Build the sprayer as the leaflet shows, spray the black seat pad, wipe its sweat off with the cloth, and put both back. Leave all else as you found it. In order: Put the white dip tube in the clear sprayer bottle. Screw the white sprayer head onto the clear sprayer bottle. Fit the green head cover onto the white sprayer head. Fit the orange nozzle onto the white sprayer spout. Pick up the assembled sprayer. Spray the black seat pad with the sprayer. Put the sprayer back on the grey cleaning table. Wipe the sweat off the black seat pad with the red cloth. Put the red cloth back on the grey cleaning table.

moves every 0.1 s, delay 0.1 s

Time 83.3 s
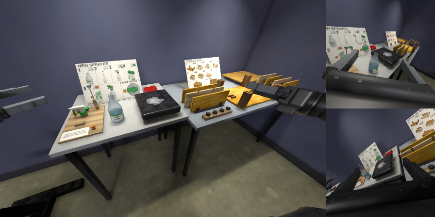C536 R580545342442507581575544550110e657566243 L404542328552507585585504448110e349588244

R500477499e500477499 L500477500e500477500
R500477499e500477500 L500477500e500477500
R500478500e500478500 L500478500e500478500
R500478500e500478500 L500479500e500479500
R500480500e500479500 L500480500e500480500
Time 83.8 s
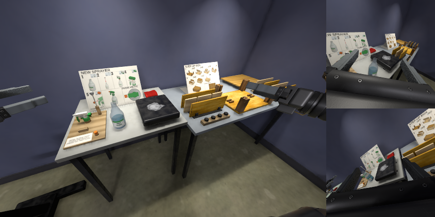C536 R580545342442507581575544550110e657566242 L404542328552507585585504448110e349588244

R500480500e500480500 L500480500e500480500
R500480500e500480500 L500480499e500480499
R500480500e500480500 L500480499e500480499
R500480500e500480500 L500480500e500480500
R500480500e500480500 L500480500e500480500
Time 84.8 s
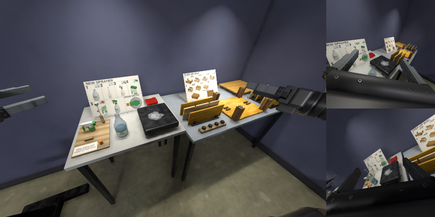C536 R580545342442507581575544550110e657566242 L404542328552507585585504448110e349588244

R500478500e500478500 L500478500e500478500
R500478500e500478499 L500478500e500478500
R500479500e500478499 L500479500e500479500
R500480499e500480499 L500480500e500480500
R500480500e500480500 L500480500e500480500
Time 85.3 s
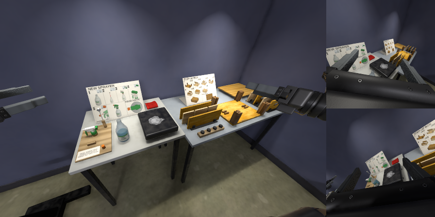C536 R580545342442507581575544550110e657566242 L404542328552507585585504448110e349588244

R500479500e500480500 L500480500e500480500
R500482500e500481499 L500482500e501483499
R500486500e499483497 L500486500e502486498
R500491500e500488497 L500491500
hold
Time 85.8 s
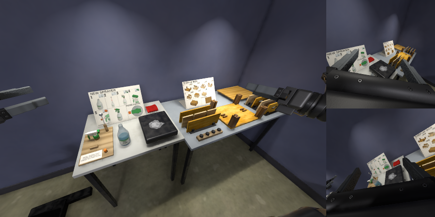C536 R580547342442507581575544550110e657568242 L404544328552507585585504448110e350591243

hold
L500499500
hold
hold
hold
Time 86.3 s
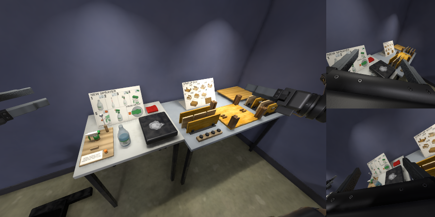C536 R580547342442507581575544550110e657568242 L404544328552507585585504448110e350591243

B506500504
B519500512
B535501523
L497503507 B547501531
R496502508 B556502535
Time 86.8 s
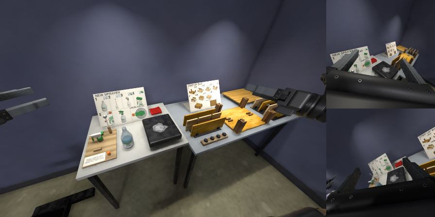C535 R580546342442507581575544550110e656568243 L404543328552507585585504448110e349591244

L497502504 B557502536
B553502534
B546501529
B533501520
B518500512
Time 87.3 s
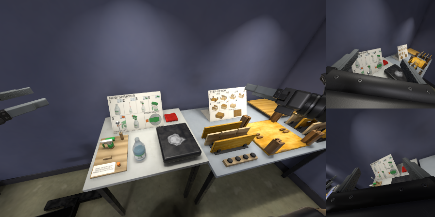C536 R580547342442507581575544550110e658567238 L404544327552507585585504448110e350591241

L502498497
hold
L502497495
hold
R499501504
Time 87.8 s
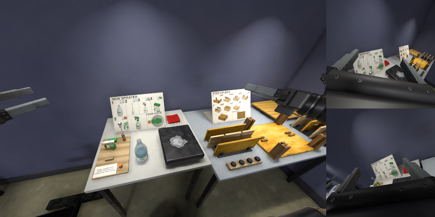C535 R580546342442507581575544550110e657568243 L404543328552507585585504448110e349591244

hold
hold
hold
R500503502 L502504502498499501491
R497508509500499498500 L504512509496498501482
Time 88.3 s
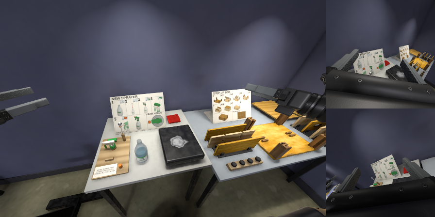C536 R580547342442507581575544550110e657568242 L404544328551508585585504448110e349591244

R493517516500498497500 L507522517493496502500
R488524519501498496500 L510530523490495502482e502494514
R481533521501498495500 L513537527488494503500e501487515
R475540522501497495500 L514542529486492504491e500482518
R468547521501497495500 L514544531485492505500e503480525
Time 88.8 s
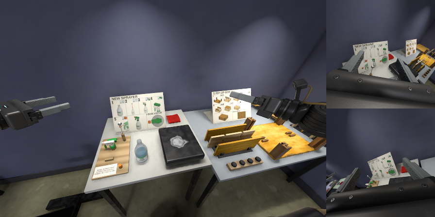C536 R572561352439510578576537554110e657565253 L410560340542526587590499457075e350586251

R462550519501497494500 L513545532484492504491e506479530
R456552514501497494500 L514545532484492504500e508477532
R452553509501497494500 L514546531484491504491e510477534
R449553502501497494500 L514545530485491504500e515475536
R447551497502497494500 L514545530485492504491e518476537
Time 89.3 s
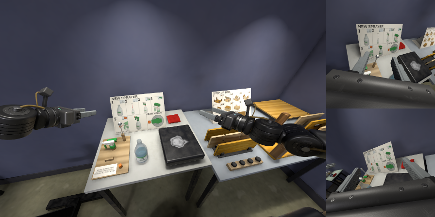C536 R549588358436516575576528559110e652562283 L417584356527552581596496471057e355575268

R446548491502497495500 L514545530484492505500e522475540
R446545486501497495500 L514545530484492505491e530479543
R448539482501497495500 L515544530484491504500e534480543
R451535478502497494500 L515543528485491504500e537486541
R455530475502497494500 L513538525486492504500e538487537
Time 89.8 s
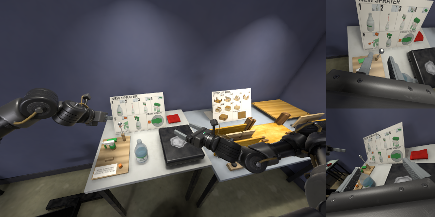C536 R522610351434521572575519564110e629582314 L425607372511574566599498486039e370565288

R458527474502497494500 L512533521488494503500e534491531
R462524477502497495500e455554507 L508523515492496502500
R464525480502497495500e457546502 L505514509495497501500
R462530486502497494500 L502506504
R460538493501497494500 L501504500
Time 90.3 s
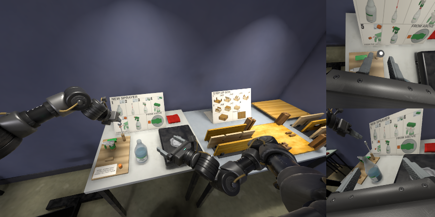C536 R501626340432526569573510568110e605609318 L429619379504583556600500494039e382563299

R460539499501497494500 L500500500500500500500
R461540500501497494500
R465536499501497495500e466511506
R470530498501497496500e470507506
R479520499501498497500
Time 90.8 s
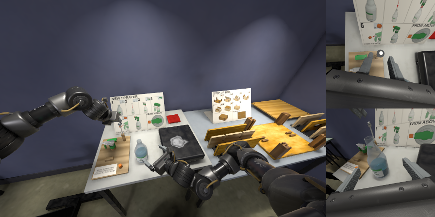C536 R482644340431531566570502572110e587617321 L429619379504583556600500494039e383563299

R486514499500499497500
R494507499
hold
hold
hold
hold
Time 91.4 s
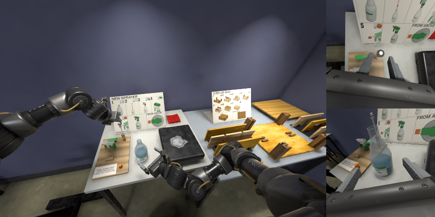C536 R478648339432532565569500572110e583618321 L429618379504583556600500494039e383563299

R500500502500498500500 L500503502500500500495
R499501504500495500500 L501506504500500500483
R494503509500494500500 L501510507
R489505513500494500485 L502512510
R482509518499495500500 L501514510
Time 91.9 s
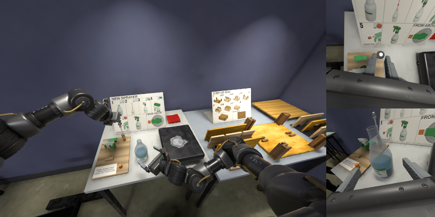C536 R476649343427532560564500577110e584612325 L429622382504583556600500494022e384565300

R476511520499496500484 L501513510500500501500
R474511520500497500500 L500510507
R478509517e479495507 L501506504500500500500
R485506512
R490503507
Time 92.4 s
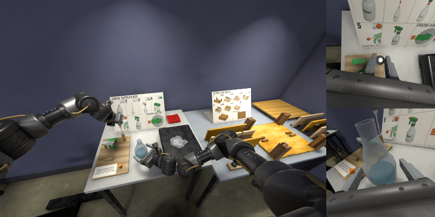C536 R465654352424532557560500580094e577609329 L430627385503583555600500494022e387567301

hold
hold
R500500500
R500500500500500500475 L500500500500500500478
hold
hold
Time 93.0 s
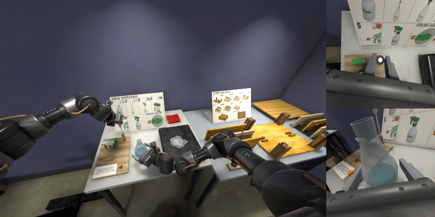C536 R463655353424532557560500580084e574608330 L430627385503583555600500494016e387567301

hold
hold
hold
R500500500500500500495
hold
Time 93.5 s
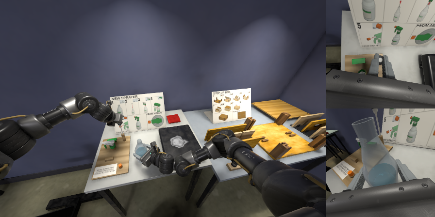C536 R464655353424532557560500580074e574608330 L430627385503583555600500494010e387567301

hold
hold
hold
hold
L500493500
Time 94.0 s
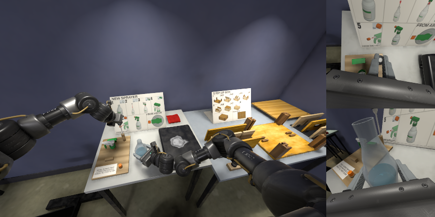C536 R463655353424532557560500580073e574608330 L430627385503583556600501494010e387567301

L500485500
L500473500
L501463499
L501452499e503466503
L503447498e504453500
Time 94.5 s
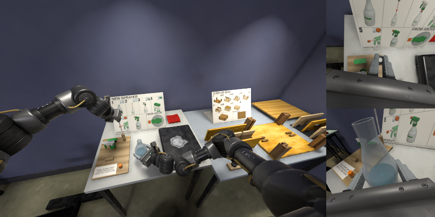C536 R464655353424532557560500580073e574608330 L430614385503583556600500494010e387557302

L508448493500502500500e504446497
L515453487500503500500e505445493
L523458480500505500500e506451492
L529464474499506500500e507460492
L534471470499507500500e507466492
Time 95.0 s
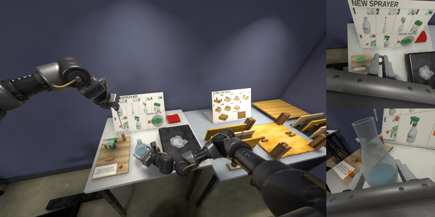C536 R463655353424532557560500580073e574608330 L436591380505583556599500490010e389535299

L538477468499508500500e509468492
L541484465500509500500e510472493
L541491464500509500500e510481497
L538499466499508500500e511490501
L535503470499507499500e512495504
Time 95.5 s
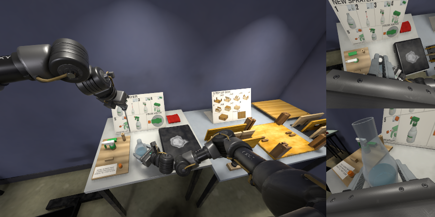C536 R463655353424532557560500580073e574609330 L457580361514583554597501474010e394519296

L527504477499506499500
L519502484500504500500
L510501492
L503500497500501500500
L500500500
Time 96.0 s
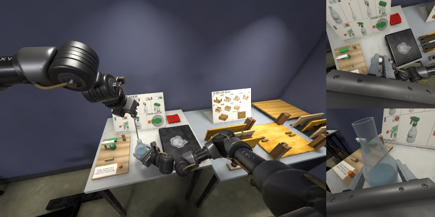C536 R463655353424532557560500580073e574608330 L467582352518583553595501467010e398518297

hold
hold
L500504500
L500509500
L500518501
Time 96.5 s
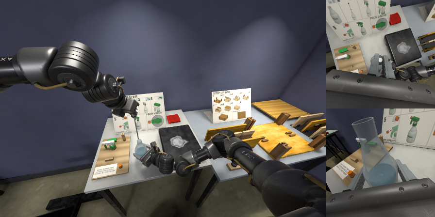C536 R463655353424532557560500580073e574608330 L467583352518583552594500467010e398520298

L500528501
L500540500
L500550500
L501554500e499535512
L500555500e500536511
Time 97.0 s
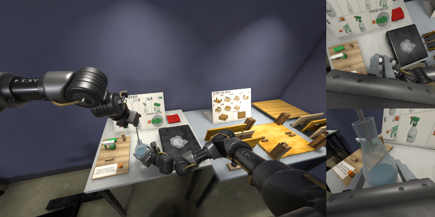C536 R464655353424532557560500580073e574608330 L467602352518583552594500467010e397534303

L500550499
L500543499
L500532500
L499523500
L500514500
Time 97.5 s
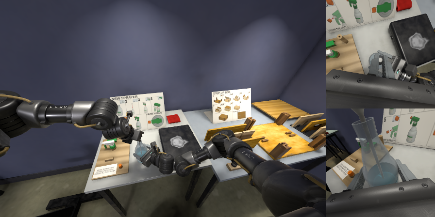C536 R464655353424532557560500580073e574609330 L468624352518583552594500467010e397549306

L500508499
L500503500
hold
hold
L500500500500500500523
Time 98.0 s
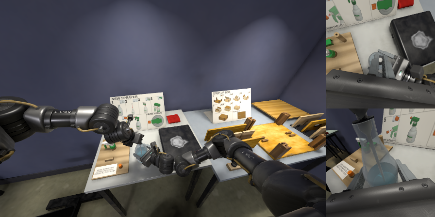C536 R463655353424532557560500580073e574609330 L468628352518583552594500467010e397551307

hold
hold
hold
L500499500
L500495500
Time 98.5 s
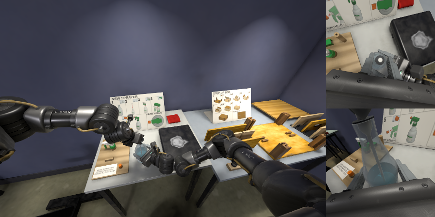C536 R464655353424532557560500580073e574609330 L468628352518583552594500467033e397551307

L499490500499499499500
L494486501497495498500
L488484503495489496503
L480487506491481492500
L471492509488473489500
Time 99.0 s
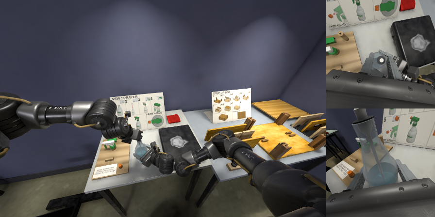C536 R463655353424532557560500580073e574609330 L465622352517585551597496474033e396547306

L464499511485467487500
L461505511484463486500e487502493
L460509511484460487500
L462511511484459489500
L463516510484458491500e502505502
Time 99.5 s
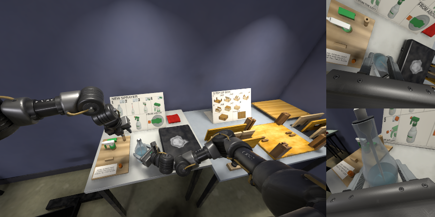C536 R464655353425532557560500580073e574608330 L445623358510594533586475544036e389548302

L464520509485458493500e506497503
L464521509486457495500e511499506
L465522510487457497500e516503509
L466523510488458498500e518507510
L467524509489461499500e520512511
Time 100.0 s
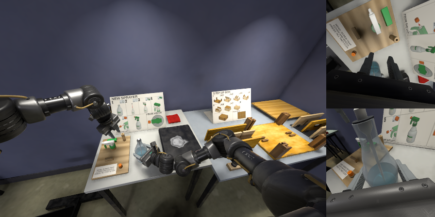C536 R464655353425532557560500580073e574609330 L427634364503599512527487596036e395549305

L473524507491468500500e522513511
L479523506493476501500
L486518504496486501500
L493513502499493501500
L497507500
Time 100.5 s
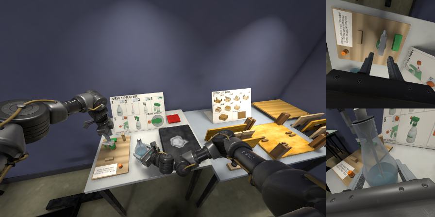C536 R463655353424532557560500580073e574608330 L416644367501600500483500599036e403555309

L499503499500500500500
L500500500
hold
hold
L499503500500500500496
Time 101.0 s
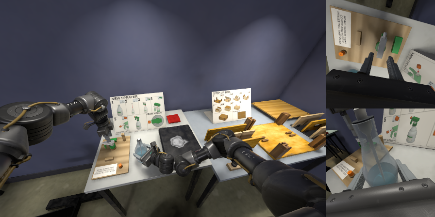C536 R463655353424532557560500580073e574608330 L415646367500600500481500598036e404557310

L499507500500500500491
L499512499
L499516499
L500518499500499501500
L500516500
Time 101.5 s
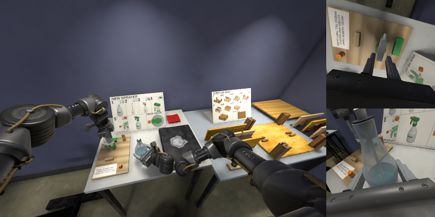C536 R464655353425532557560500580073e574608330 L414651367500600500481500598027e405561310

L500511500
L500508500
hold
hold
hold
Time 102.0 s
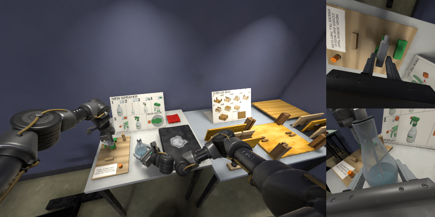C536 R464655353425532557560500580073e574608330 L414656367499600500480500598027e406564310

L500499500500500500473
hold
hold
hold
hold
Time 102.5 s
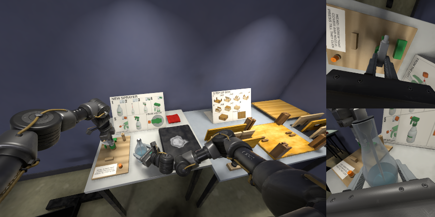C536 R463655353425532557560500580073e574608330 L414656367499600500480500598017e406564310

hold
hold
hold
L500494499
L500486499
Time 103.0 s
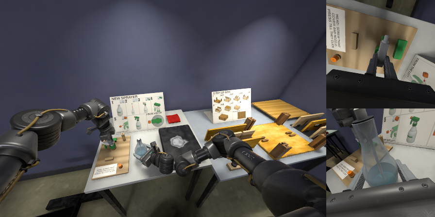C536 R463655353425532557560500580073e574608330 L414656367499600500480500598017e406563310

L501473500500499500500
L503464498500497500500
L510456497500492500500e494467497
L517451495500486500500e498459496
L525451492500479500500e504456496
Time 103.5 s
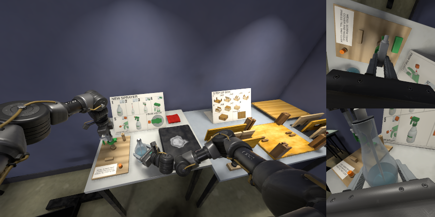C536 R464655353424532557560500580073e574608330 L416641366500600501475499597017e403554309

L531453490499474499500e508457495
L535456488499471499500e512462496
L538460488499470500500e517464496
L543467487500469500500e520468497
L546476486500468500500e521475498
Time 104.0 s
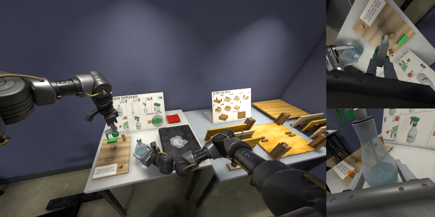C536 R464655353424532557560500580073e574608330 L435616360499600500431500572017e410529306

L550487485500468499500e522486501
L553495484500469499500e525492503
L548501485500472500500e525497504
L543503487500476500500e523501505
L531503490500482499500
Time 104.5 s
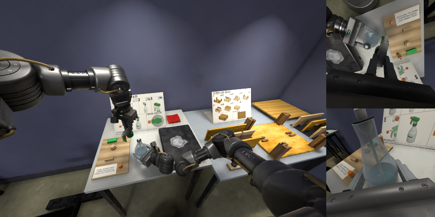C536 R463655353424532557560500580073e574608330 L460611352499600500404499526017e422525308

L520502494500488499500
L509501497
hold
hold
hold
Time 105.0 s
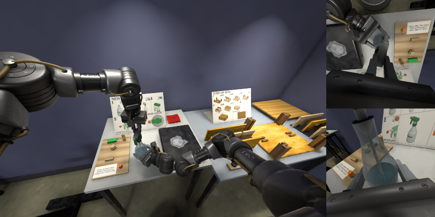C536 R464655353424532557560500580073e574609330 L467612350500600500401500512017e424526309

L499503500
L499506500
L499509500499500500500
L500511500
L500511500
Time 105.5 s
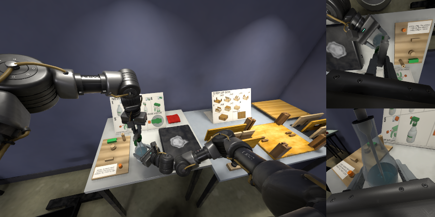C536 R464655353424532557560500580073e574609330 L467615350500600499401500512017e424529309

L500509500
L500507500
L500505500
hold
hold
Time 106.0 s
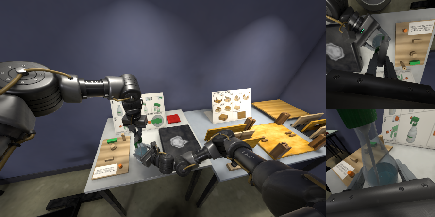C536 R463655353424532557560500580073e574608330 L467619350500600499401500512017e424531310

hold
hold
L500504500
L500508500
L500507500
